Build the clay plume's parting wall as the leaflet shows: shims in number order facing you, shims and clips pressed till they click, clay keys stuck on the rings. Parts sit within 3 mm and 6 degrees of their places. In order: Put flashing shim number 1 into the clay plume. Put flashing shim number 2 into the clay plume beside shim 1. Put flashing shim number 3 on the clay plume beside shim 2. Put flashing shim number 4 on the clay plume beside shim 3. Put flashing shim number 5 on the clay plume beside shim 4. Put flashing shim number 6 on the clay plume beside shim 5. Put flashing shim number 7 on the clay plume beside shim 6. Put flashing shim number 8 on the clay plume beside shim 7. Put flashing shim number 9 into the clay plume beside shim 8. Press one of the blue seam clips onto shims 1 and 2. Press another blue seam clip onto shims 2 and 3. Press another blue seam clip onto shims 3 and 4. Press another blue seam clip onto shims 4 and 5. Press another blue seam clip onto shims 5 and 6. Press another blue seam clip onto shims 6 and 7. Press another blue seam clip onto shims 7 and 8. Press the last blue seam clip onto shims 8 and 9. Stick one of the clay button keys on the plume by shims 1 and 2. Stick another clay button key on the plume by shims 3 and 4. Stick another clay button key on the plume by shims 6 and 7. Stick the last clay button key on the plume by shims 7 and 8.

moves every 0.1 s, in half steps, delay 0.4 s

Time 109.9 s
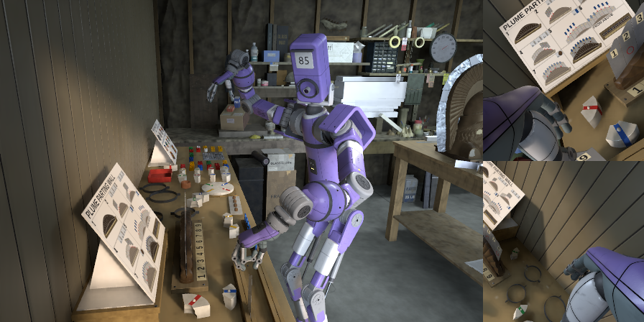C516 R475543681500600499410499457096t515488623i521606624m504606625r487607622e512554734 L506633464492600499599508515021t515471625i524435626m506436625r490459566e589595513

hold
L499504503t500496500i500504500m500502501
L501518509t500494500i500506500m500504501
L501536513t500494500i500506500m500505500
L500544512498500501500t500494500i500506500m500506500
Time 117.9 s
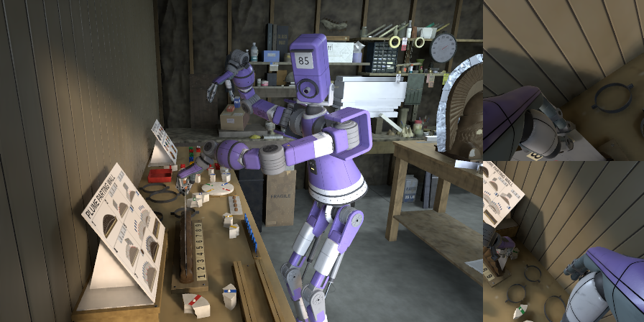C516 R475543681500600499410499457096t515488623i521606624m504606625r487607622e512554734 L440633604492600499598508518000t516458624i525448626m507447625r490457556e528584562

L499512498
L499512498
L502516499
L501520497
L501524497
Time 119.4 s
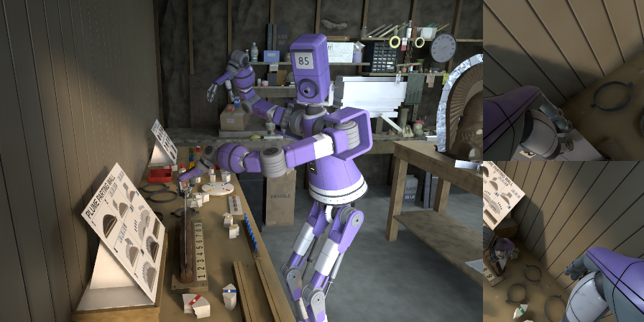C516 R475543681500600499410499457096t515488623i521606624m504606625r487607622e512554734 L440637604491600499598509518000t516459624i526449626m509448624r490457556e528586562

Lt502488496i499506498m501506497
L501502494t501500500i501500500m501500500
L501500494t500501500i500499500m500499500
L500498496t500502500i500499500m499499500
L501482497501500497500t499502500i500498500m499498500
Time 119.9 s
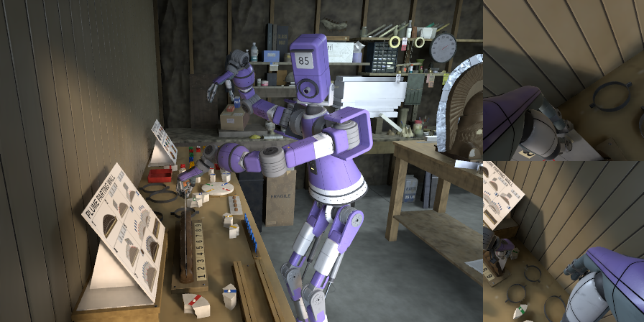C516 R475543681500600499410499457096t515488623i521606624m504606625r487607622e512554734 L440636604490600499598510518000t514458624i522448626m505447625r490457556e528586562

L506462501499502498500t500503500i500497500m500497500
L514450503499504498500t500508500i500490500m501491500r500501504
L522446505t500509500i500489500m501491500r500501505
L527450504500504500500i500492499m501492499r500501505
L525464505499504498500i500497499m501496499r500501505e504478481
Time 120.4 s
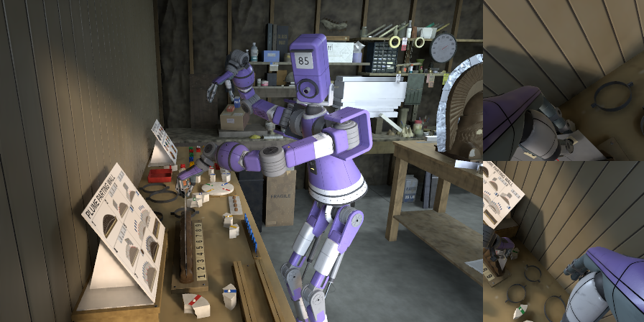C516 R475543681500600499410499457096t515488623i521606624m504606625r487607622e512554734 L440634603491600499598509518001t515461625i523445626m505445625r490457556e528585561

L513482501i500500499m501500500r500501505
L503496501
hold
hold
hold
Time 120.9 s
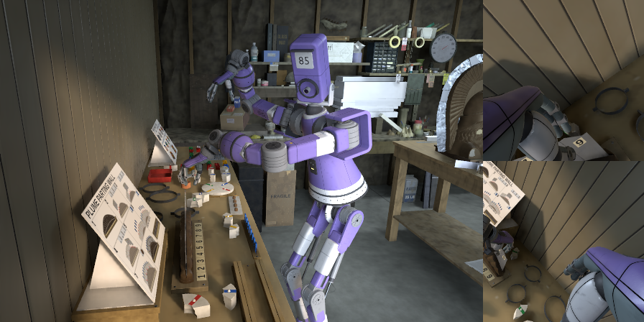C516 R475543681500600499410499457096t515488623i521606624m504606625r487607622e512554734 L446621604492600498599508515022t514470624i523434625m506433625r490459563e529580556

Lt500505501i500494502m499504498
Lt500517502i498481503m498516486
Lt500531501i495470501m499522466
Lt501533498i496470497m501517460
Lt501524496i494479495m501503470
Li496490497m501500485
hold
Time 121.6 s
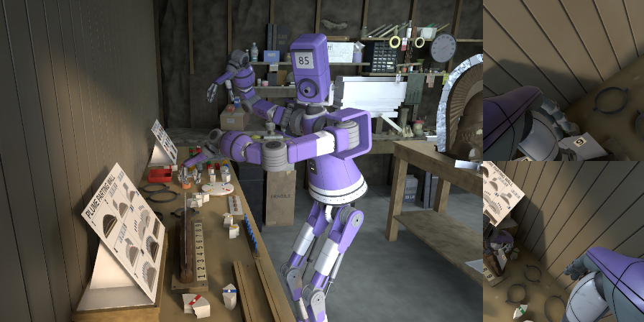C516 R475543681500600499410499457096t515488623i521606624m504606625r487607622e512554734 L446621604492600498599508515028t514477626i523427627m505442620r490459566e529579556

Lm500500496
hold
L502494499t500491501i500503501
L507474496t500485502i500509502
L516460487t500485498i500511501
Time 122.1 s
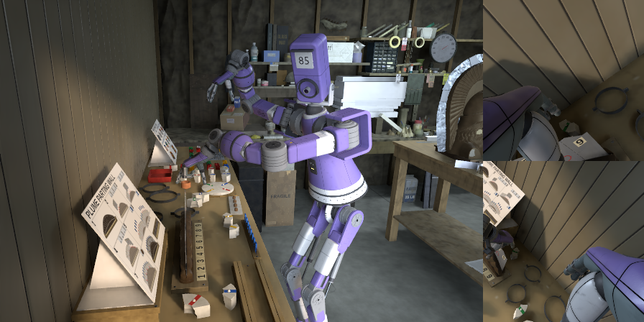C516 R475543681500600499410499457096t515488623i521606624m504606625r487607622e512554734 L446621604492600498599508515071t515511623i515394624m506457577r490459566e529579556

L536468474t500488492i500512499
L553486461t500488484i500511492
L559508455t500490486i500512485
L561524454t501490490i501511484e542514437
L560534456t501489496i501510490e547516441
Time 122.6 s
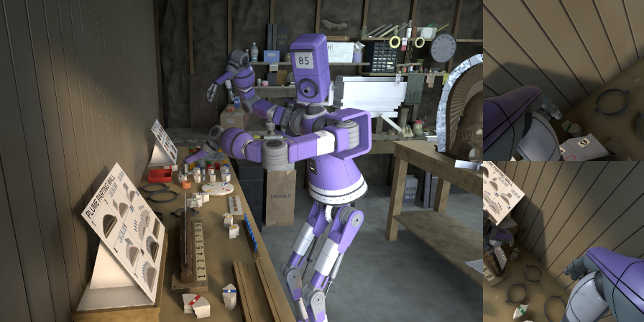C516 R475543681500600499410499457096t515488623i521606624m504606625r487607622e512554734 L448616603492600498599508515053t515498624i515404626m506456574r490459566e529577554

L558538457t501493499i501510497e549520447
L558542457t501492500i501511500e553522449
L558542457502500499500t500501499i500501499e555524452
L557540459t499505500i500499500e557520456
L557542459t500501500i501503500
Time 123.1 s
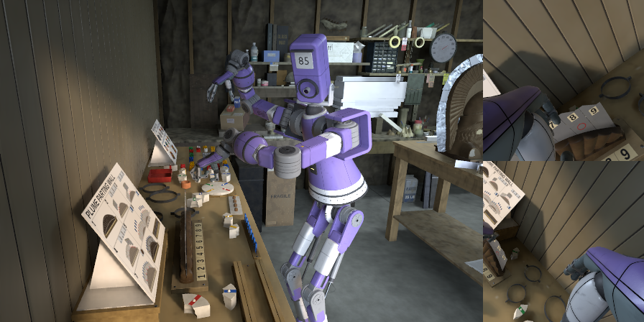C516 R475543681500600499410499457096t515488623i521606624m504606625r487607622e512554734 L463619591491600498599509515025t517480607i516424608m506456574r490459566e540580537

L557542459t500497500i500504500
L555540457i500504500
L555540457t501496500
L557542459
L555540460t500500499i500502499e565504472
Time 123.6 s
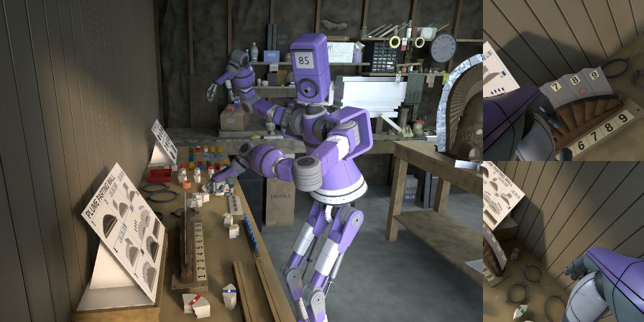C516 R475543681500600499410499457096t515488623i521606624m504606625r487607622e513554734 L479630580491600499599509515019t517478607i517431608m506456574r490459566e555586524

L557542459500500500500t500495498i501507497m500500498r500500498e567500475
L555544460t500498500i500501500m500500501r500500501e568502480
L553546461t500498500i500502500m500499500r500501500
L552550462t500501501i499497502m500500501r500500501
L545550466
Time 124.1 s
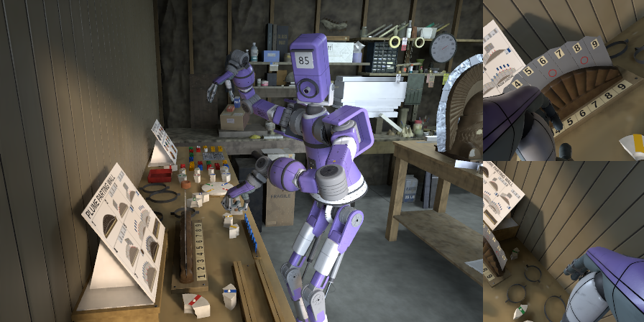C516 R475543681500600499410499457096t515488623i521606624m504606625r487607622e513554734 L493640569492600499599508515012t518473606i517434608m506457574r490459566e574589515

L540556469
L532554477i500499500
L519546485
L507532493
L503516498
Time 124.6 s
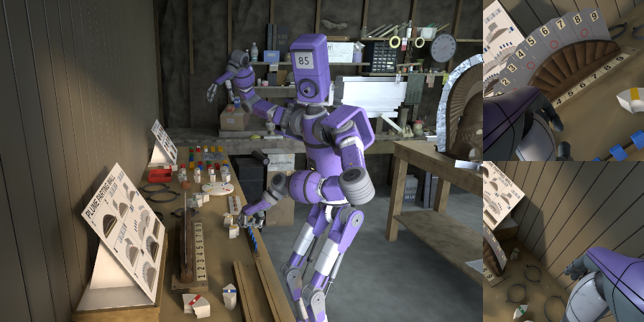C516 R475543681500600499410499457096t515488623i521606624m504606625r487607622e512554734 L509654557491600499599509515009t517471606i518436608m506457574r490460566e592590511

hold
L500500500
hold
L498502501t500496500i500504500
L497510499t500495500i500505500
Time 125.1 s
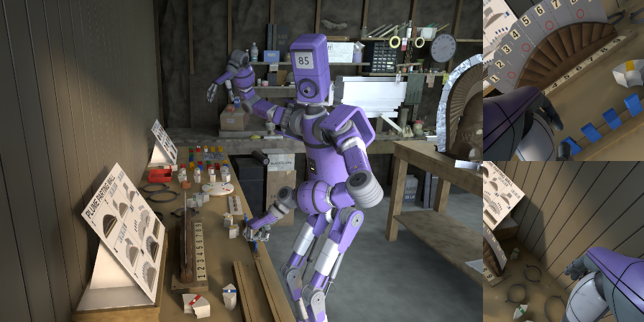C516 R475543681500600499410499457096t515488623i521606624m504606625r487607622e512554734 L514665553492600499599508515010t517471606i518435608m506457574r490460566e597593512

L499518498i501505500
L500518500501502502500i501506500
L500516500t500499500i501506500
Lt500499500i500506500
Lt500498500i500506499
Lt500497500
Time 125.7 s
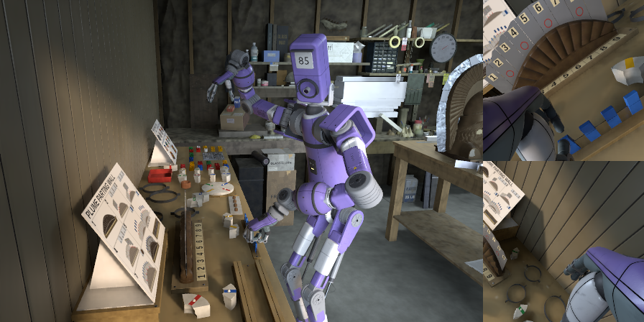C516 R475543681500600499410499457096t515488623i521606624m504606625r487607622e512554734 L513667553492600499599509515004t517467606i518439608m506457574r490460566e597594512

Lt500501500i500502499
Lt501495497i502506496m500500499r500500499
Lt502489493i503511492m500500497r500500497
Lt502485491i503514490
L500496500t502486492m500500497r500500497
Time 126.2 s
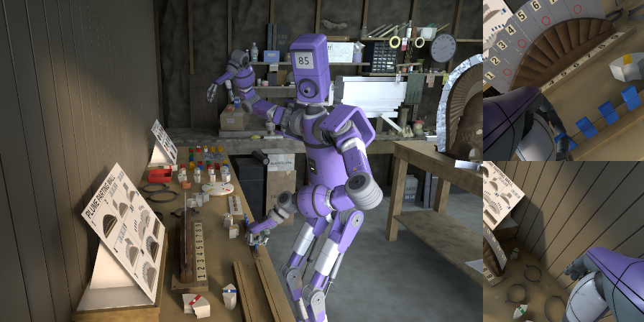C516 R475543681500600499410499457096t515488623i521606624m504606625r487607622e512554734 L513669553491600499599509514000t517464607i519446609m506457574r490460566e597595513

L500484500t502485492i503515491m500500497r500500497e497486495
L496468498i503515490m500500497
L486458490m500500497r500500497
L473452480
L457448466m500500497r500499497
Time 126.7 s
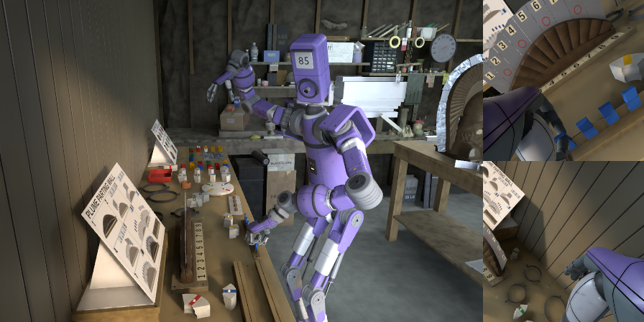C516 R475543681500600499410499457096t515488623i521606624m504606625r487607622e512554734 L513668553491600499599509514000t517464606i519447608m506457570r490459562e597595513

L443446456
L435444451
L433444448t503485491m500499498r500499499
L431444445e462466496
L431446449e457466499
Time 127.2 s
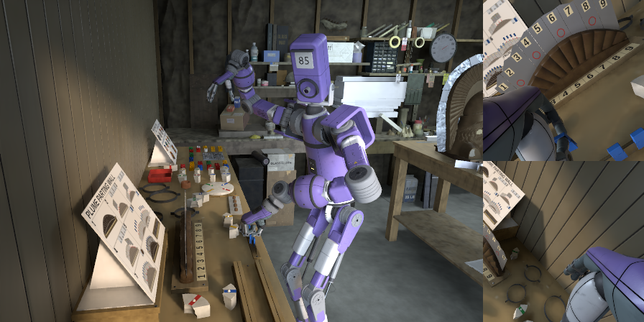C516 R475543681500600499410499457096t515488623i521606624m504606625r487607622e512554734 L506656548491600499599509514000t517464606i519448609m506457566r490459558e595588510

L430446447
L430448447
L430450447
L427452450
L422458453
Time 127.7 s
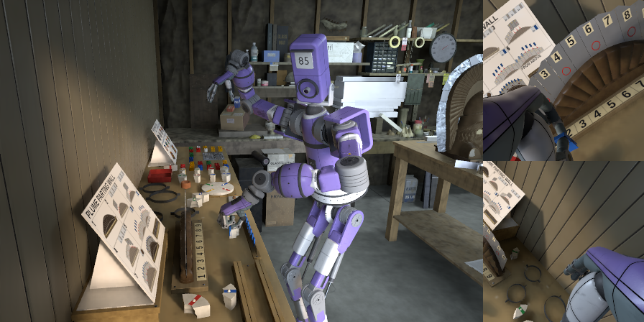C516 R475543681500600499410499457096t515488623i521606624m504606625r487607622e512554734 L487640533491600499599509514000t517464606i519448609m506456563r490458556e585580509

L421466456498498501500
L424476464e431488533
L436490475
L450498482
L467506490
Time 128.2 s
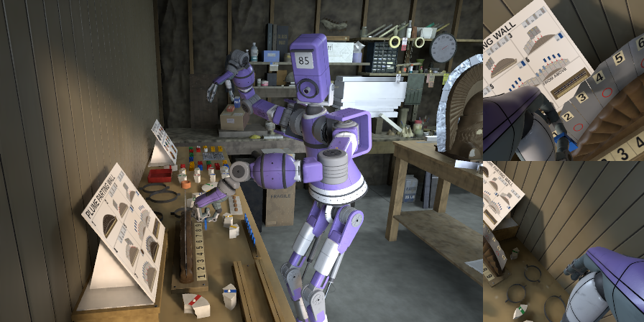C516 R475543681500600499410499457096t515488623i521606624m504606625r487607622e512554734 L466628520491600500599509514000t517464606i519448609m506456563r490458556e571575513

L483504496
hold
hold
hold
hold
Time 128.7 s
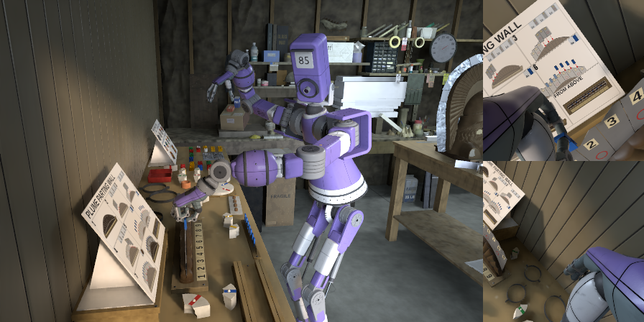C516 R475543681500600499410499457096t515488623i521606624m504606625r487607622e513554734 L452626515491600500599509514000t517464606i519448609m506456563r490458556e555574522

L500502500501498502500
L502504499499492503500
L502508499500486504500
L500508500500488504500
L500510500499492503500
L500510500
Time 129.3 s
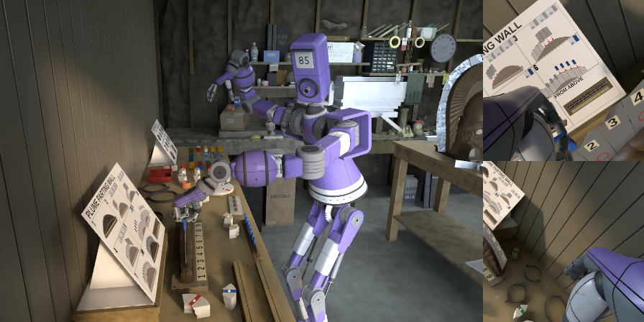C516 R475543681500600499410499457096t515488623i521606624m504606625r487607622e513554734 L452626515490600499598510515000t517464606i519448609m506456563r490458556e555574522

L500512500
L500510500
L500510500
L500510500
L500510500
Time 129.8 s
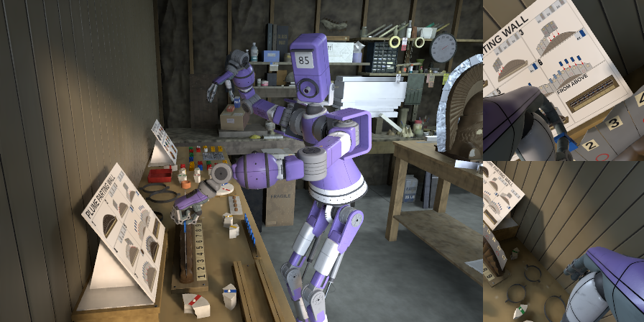C516 R475543681500600499410499457096t515488623i521606624m504606625r487607622e513554734 L452628514488599498596512524000t517464606i519448609m506456563r490458556e556575521

L500510500
L500510500
L503510501
L503510501
L503512501
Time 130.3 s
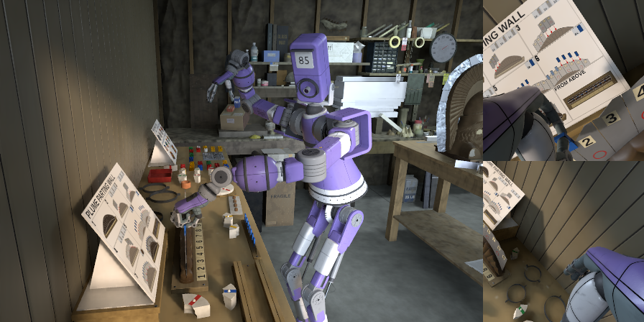C516 R475543681500600499410499457096t515488623i521606624m504606625r487607622e513554734 L452631514488599498596512524000t517464606i519447609m506456563r490458556e556577522

L504516500
L504520500
L504524500
L507528500
L507530500t504486493m500499499r500499499
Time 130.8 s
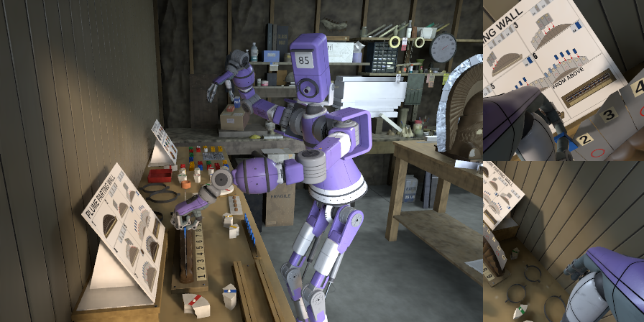C516 R475543681500600499410499457096t515488623i521606624m504606625r487607622e513554734 L452633514487599498596513524000t517464606i519447608m506456563r490458556e556578522

L506532498
L506534498t502487494
L507536500
L509536499
R498500497 L501500497501500497500
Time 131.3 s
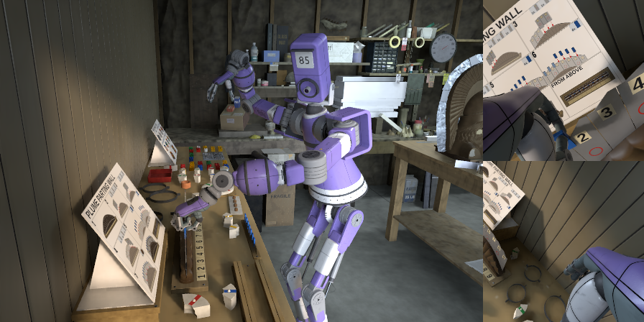C516 R475543681500600499410499457096t515488623i521606624m504606625r487607622e513554734 L452634515486599498596514524000t517462604i519446608m506455563r490457556e556579522

hold
hold
hold
R500500500
hold
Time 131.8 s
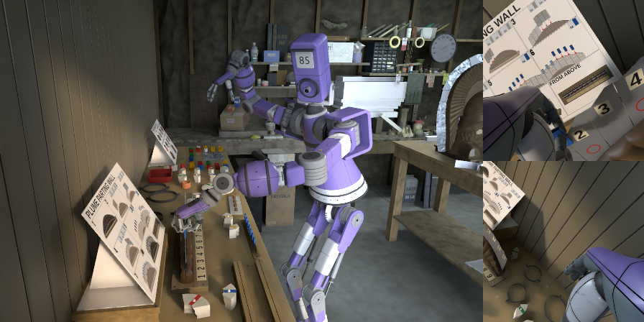C516 R475543681500600499410499457096t515488623i521606624m504606625r487607622e513554734 L453636515487599498596513524000t517461603i519445609m506455562r490457555e556580522

L502500499499500498500t501493497i501510494
Lt500499500i500501500
L502498496t500501500i500499500
Lt500502500i500498500
L502488499t500503500i500498500
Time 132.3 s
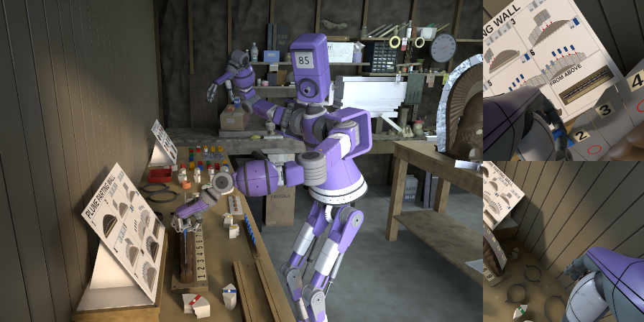C516 R475543681500600499410499457096t515488623i521606624m504606625r487607622e513554734 L453635515487599498596513524000t517462604i519446610m506455562r490457555e556579522

L501466502t500503500i500498499
L512448511t500508501i500490498m500501504r500501503
L534446530502500499500t500507503i499490498m500501506r500501505
L554464546501502497500t500504502i499494499m500500506r500501505
L567496556501504497500i499500500m500500506r500501505e554490470
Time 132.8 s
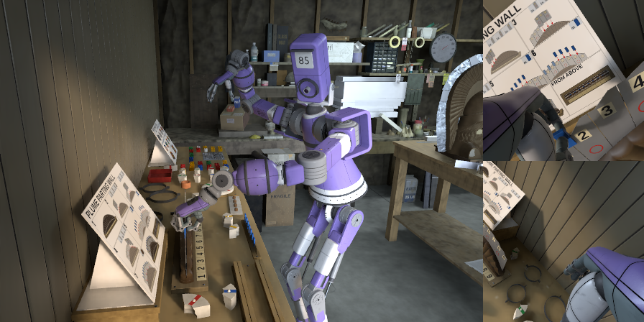C516 R475543681500600499410499457096t515488623i521606624m504606625r487607622e513554734 L453633514488599498596512524001t517464604i518443610m506455562r490457555e556579522

L575528564501504497500i500501500m500501505r500501505
L575544564501504497500m500501504r500501504
L571552561502506496500r500501503
L569552558502506496500
L570554560501504497500m500500501
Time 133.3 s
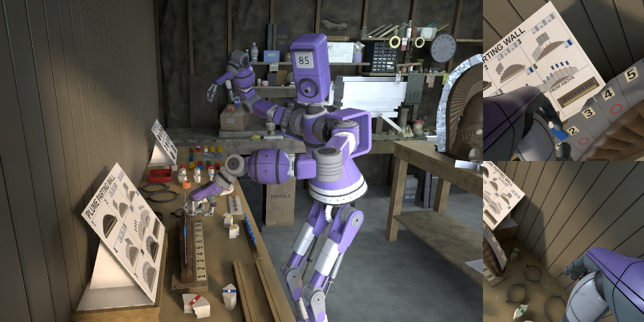C516 R475543681500600499410499457096t515488623i521606624m504606625r487607622e513554734 L466625525488599498597512522011t517471607i517434608m506456571r490459562e567574515

L571554561501504497500e533520495
L570556560500504496500
L567554556501504497500
L567556556501504497500
L568560554
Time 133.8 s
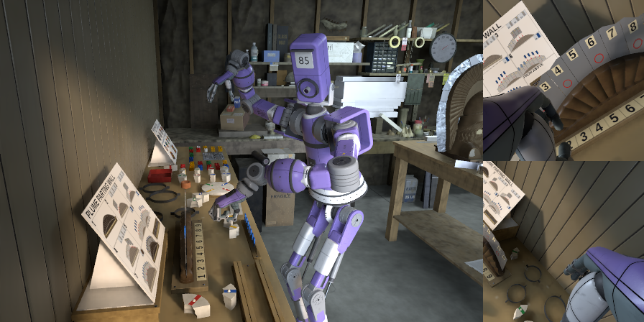C516 R475543681500600499410499457096t515488623i521606624m504606625r487607622e513554734 L485639542490599498598510518011t517471606i518434608m506457574r490460566e579580511

L559558547499502498500
L552556540e514528507
L540548529
L526540519
L517528511
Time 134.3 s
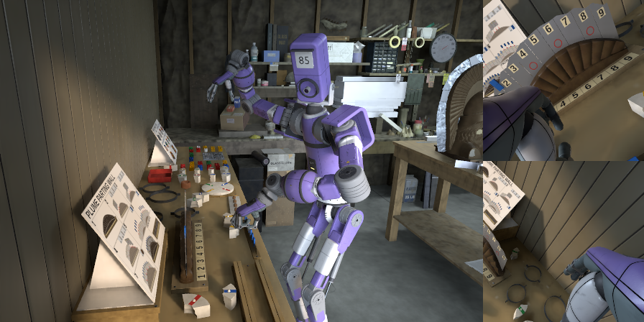C516 R475543681500600499410499457096t515488623i521606624m504606625r487607622e513554734 L504654557492600498598508515011t517471606i518434608m506457574r490460566e587589512

L507512503
L502504499
hold
hold
L500508500503500501500t500495500i500506500
